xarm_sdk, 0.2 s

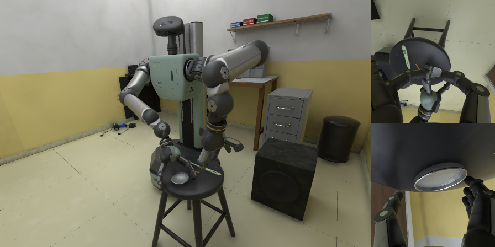R 491 393 468, 32 63 -71, -81 57 15, 121, tips 0 -71 145, 23 68 147, 0 69 147, -23 69 147. L 458 520 582, -7 -21 -98, 100 -1 -7, 26, tips 0 23 129, 23 -102 129, 0 -21 131, -23 -102 129. Camera 905 801 933, -71 -61 -35, -63 77 -5
right.set_servo_cartesian([491.1, 392.6, 468.4, 167.9, 43.7, -133.8])
right.set_gripper_position(819)
right.move_thumb(0.0, -70.6, 144.7)
right.move_index(23.0, 67.8, 147.2)
right.move_middle(0.0, 68.6, 146.5)
right.move_ring(-23.0, 68.6, 146.5)
left.set_servo_cartesian([457.5, 520.0, 581.9, -175.9, 11.9, 90.0])
left.set_gripper_position(173)
left.move_thumb(0.0, 22.7, 129.2)
left.move_index(23.0, -102.5, 129.0)
left.move_middle(0.0, -20.7, 130.5)
left.move_ring(-23.0, -102.5, 129.0)

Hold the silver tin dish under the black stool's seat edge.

right.set_servo_cartesian([492.6, 392.3, 470.2, 169.4, 43.9, -133.1])
right.set_gripper_position(818)
right.move_thumb(0.0, -70.4, 144.8)
right.move_index(23.0, 59.3, 149.6)
right.move_middle(0.0, 68.9, 146.1)
right.move_ring(-23.0, 68.9, 146.1)
left.set_servo_cartesian([457.7, 520.2, 581.7, -175.9, 11.9, 90.0])
left.set_gripper_position(175)
left.move_thumb(0.0, 22.4, 128.5)
left.move_index(23.0, -103.4, 129.3)
left.move_middle(0.0, -21.7, 130.6)
left.move_ring(-23.0, -103.4, 129.3)
